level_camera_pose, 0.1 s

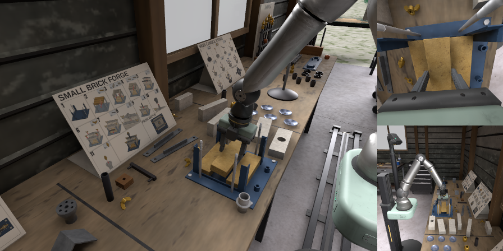R 143 485 629, -9 99 6, 83 11 -55, 56. Base. Camera 556, 0 52 86, 100 0 0
R536621407491599506583511445056 B500500500

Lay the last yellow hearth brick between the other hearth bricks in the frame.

R536621407491599505583511445046
